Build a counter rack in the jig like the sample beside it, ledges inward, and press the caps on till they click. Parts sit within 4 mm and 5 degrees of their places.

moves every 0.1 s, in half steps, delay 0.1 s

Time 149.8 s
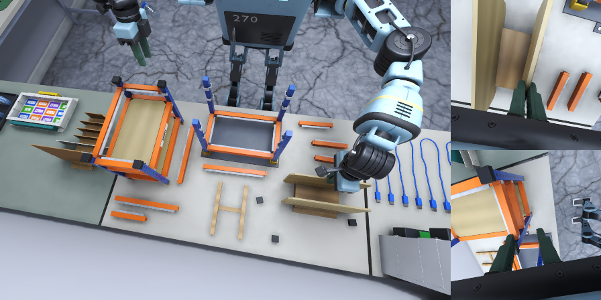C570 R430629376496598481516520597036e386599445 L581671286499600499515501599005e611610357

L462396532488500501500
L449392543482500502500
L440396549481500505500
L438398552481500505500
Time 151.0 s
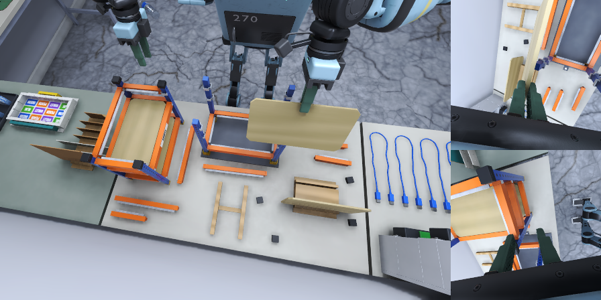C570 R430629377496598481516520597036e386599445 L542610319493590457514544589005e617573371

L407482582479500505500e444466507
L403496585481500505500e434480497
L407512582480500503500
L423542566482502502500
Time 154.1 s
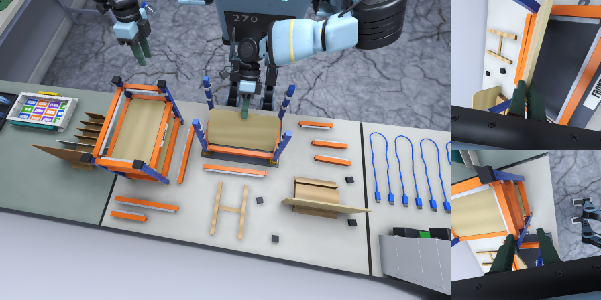C570 R430629377496598480516520597036e386599445 L510664341489576436511565575005e583587359

L500510498
L500504498
hold
L500500500
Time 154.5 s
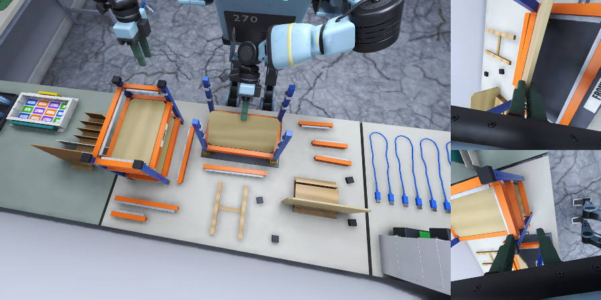C570 R430629377496598480516520597036e386599445 L510666341489576436512565575005e582589359

hold
hold
L500500500500500500517
hold
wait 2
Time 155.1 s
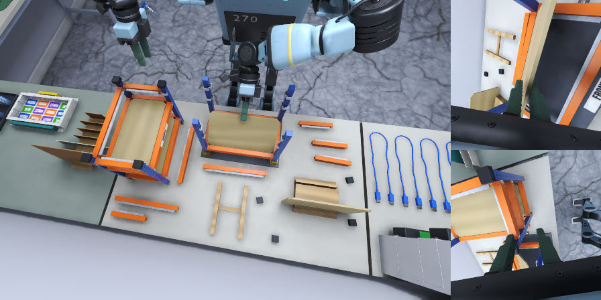C570 R430629377496598480516520597036e386599445 L510667341489576436512565575019e582589359

hold
L501506504
L502512508
L502524518
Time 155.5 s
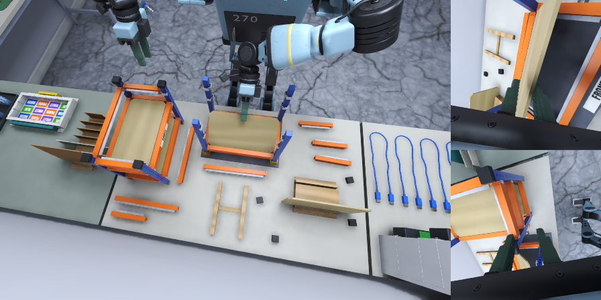C570 R430629377496598480516520597036e386599445 L510667341489576436512565575022e582589359

L504532526502500500500
L503540530
L503544528e479522497
L504546524
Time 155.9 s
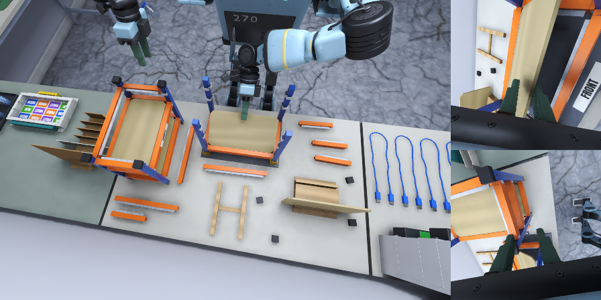C570 R430629377496598480516520597036e386599445 L511675347489577437512564576022e580593358

L503542520
L503538514
L502532510
L501522506
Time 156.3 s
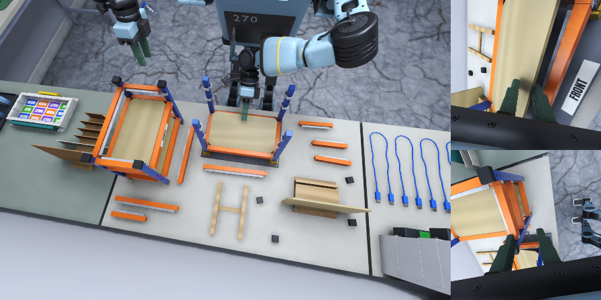C570 R430629377496598480516520597036e386599445 L512684350490577437512564576022e576599357

L499510506
L499502506
L502498508
L503492512
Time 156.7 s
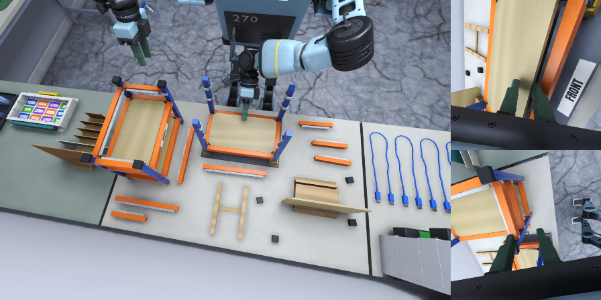C570 R430629377496598480516520597036e386599445 L512686352490577437512564576022e575602357

L503484512
L502488508
hold
hold
